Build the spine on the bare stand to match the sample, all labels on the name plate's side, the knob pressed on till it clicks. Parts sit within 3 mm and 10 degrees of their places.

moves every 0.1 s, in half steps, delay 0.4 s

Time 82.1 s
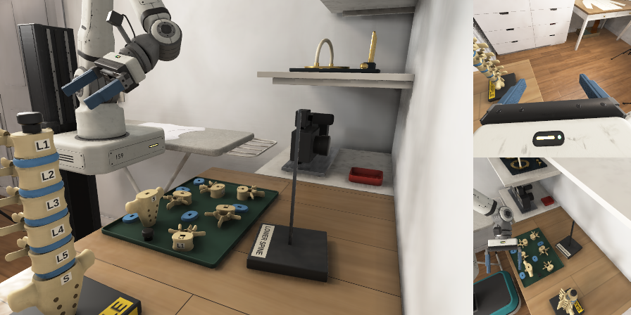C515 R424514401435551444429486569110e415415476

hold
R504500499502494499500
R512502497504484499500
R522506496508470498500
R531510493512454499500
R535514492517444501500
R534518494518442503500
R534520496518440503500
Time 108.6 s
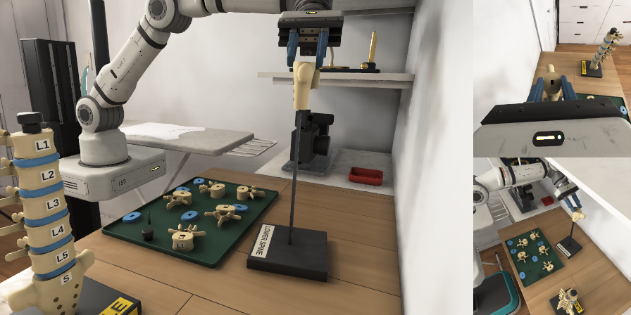C515 R530496377477556420404498526034e459463464

R501508502
R500510500
hold
hold
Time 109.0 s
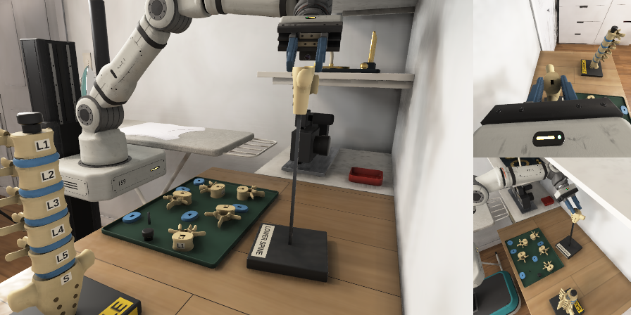C515 R530498377477556420404498527034e459463464

hold
R498524501
R498552501
R500578500
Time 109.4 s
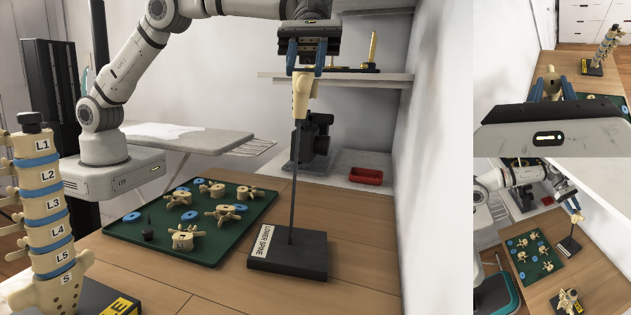C515 R530500377477556420404498526034e459463464

R500592500
R500604500
R499608498502500501500
R501604498
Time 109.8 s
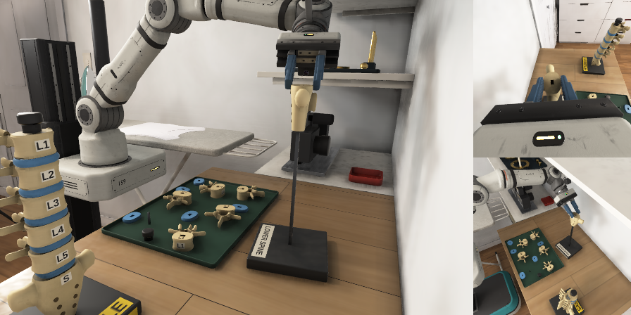C515 R530509378477556420404499526034e460463464

R501604498
R499604498
R499602498
R499592498
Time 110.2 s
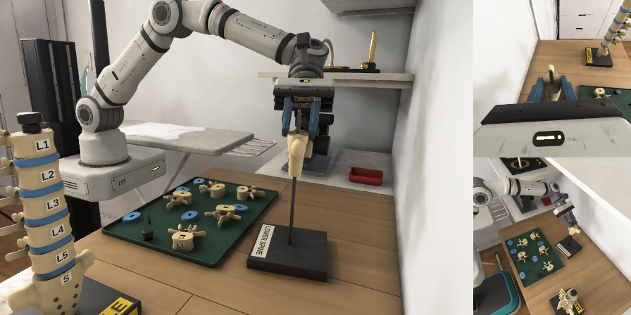C515 R529528378478555420403499526034e462466463

R499578498
R499556498
R499538498501500502511
hold
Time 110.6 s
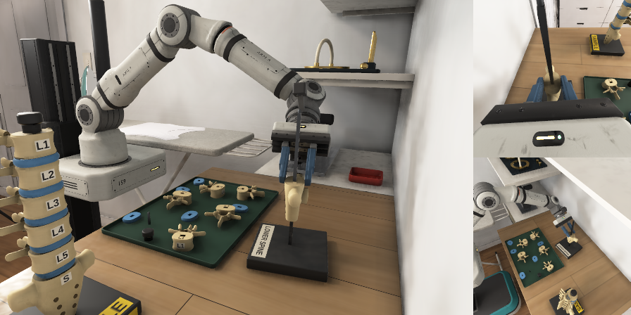C515 R529552378478556420403499526034e468475460

R499506498
hold
hold
hold
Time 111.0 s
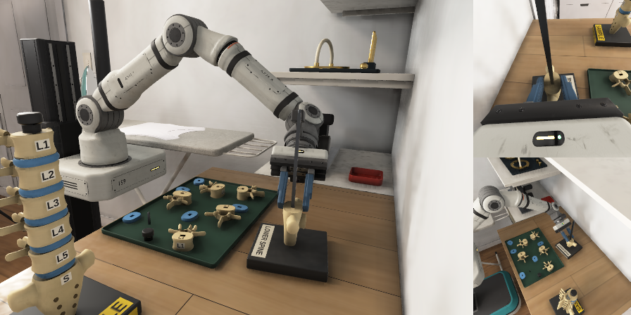C515 R529561378478556420403499526034e470479459

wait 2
R505486517
R510474535500500500497
R509468545
R499474546502502499500
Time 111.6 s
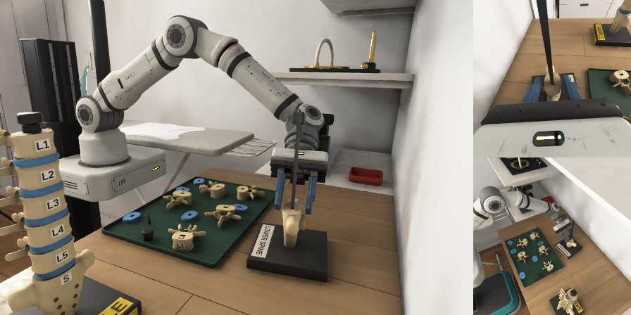C515 R529561378477556420403498526045e471479458

R466484549506504498500
R431494555510506497500
R400502556513510494500
R383512555515512494500
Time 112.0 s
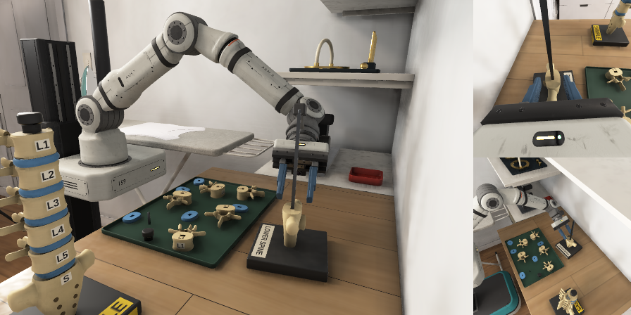C515 R531556385477556420403498526042e470475463

R376522553517512495500
R373528551517514495500
R374532547517514495500
R379536543517514493500
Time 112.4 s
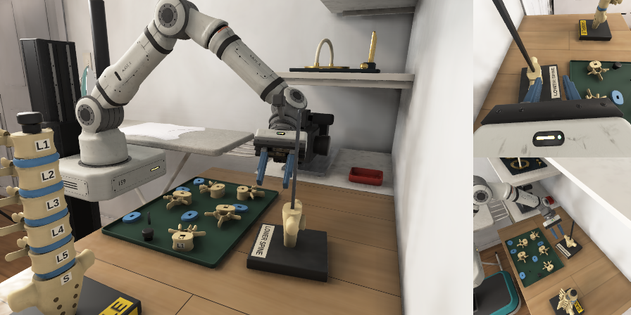C515 R518555395476561424405499530042e462465467

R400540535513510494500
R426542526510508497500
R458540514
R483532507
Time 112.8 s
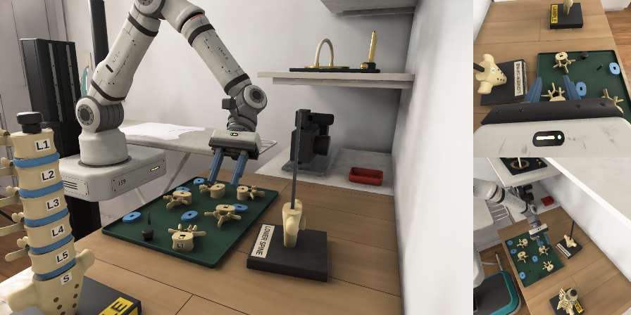C515 R489561406472571436408499539042e446450470

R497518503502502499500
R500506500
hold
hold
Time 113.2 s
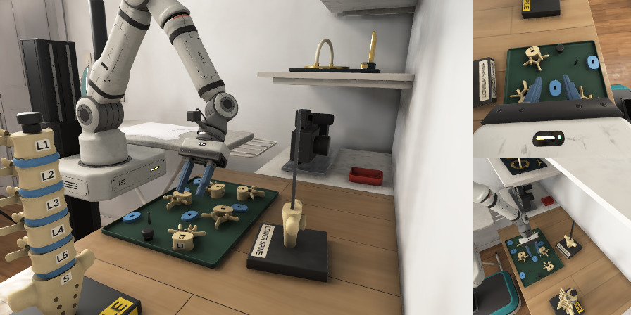C515 R476568411471575441410499543042e443449470

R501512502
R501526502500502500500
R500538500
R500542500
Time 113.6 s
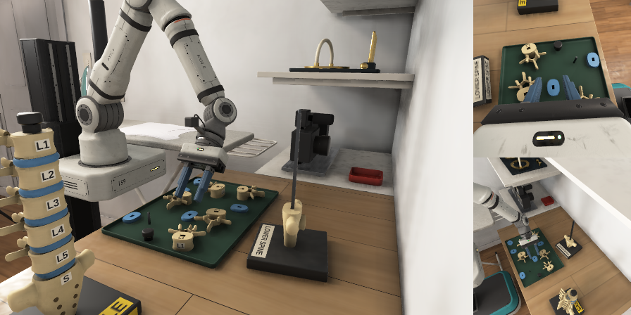C515 R475571411471576442410499544042e445450469

R500536500
R501524502500500500497
R500512500
hold
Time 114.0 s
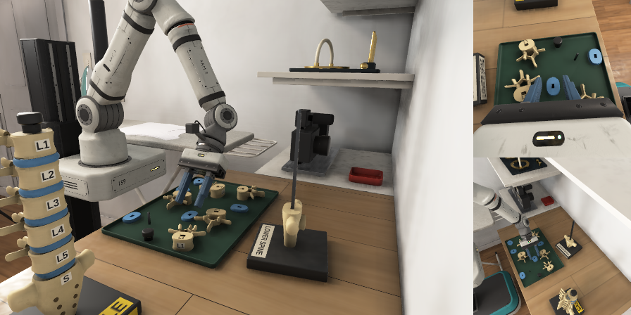C515 R475576411470576442411499545042e448453468

R500500500499500498497
hold
R498498501500500500497
hold
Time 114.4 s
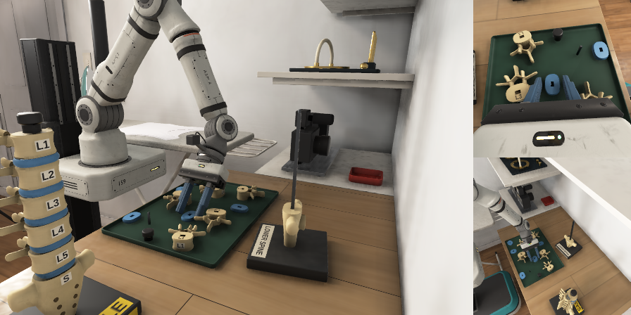C515 R475581411470576442411499545040e452456466

R500500500500500500497
hold
R500500500500500500497
hold
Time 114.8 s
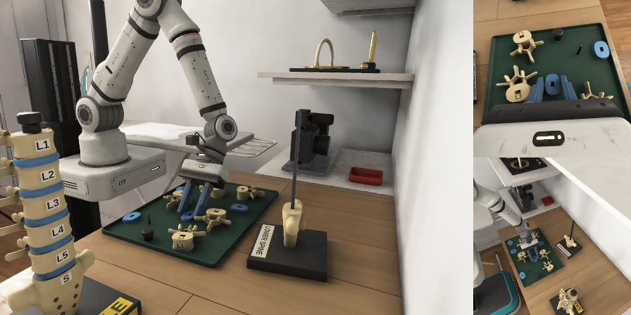C515 R475581411470576442411499545034e451456466

hold
hold
hold
R500478500
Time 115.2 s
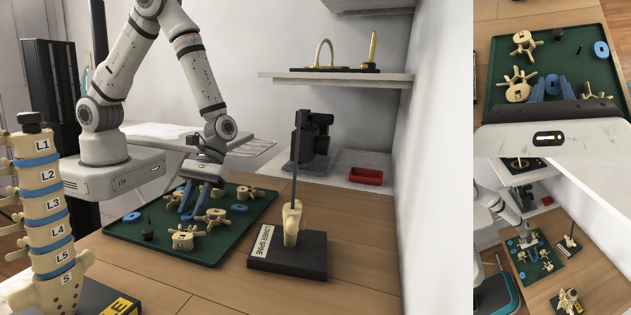C515 R475581411470576442411499545029e452456466

R502454499
R505424496
R512406492500496500500
R526392482500494500500
R540390474500492500500
R553392466500492500500
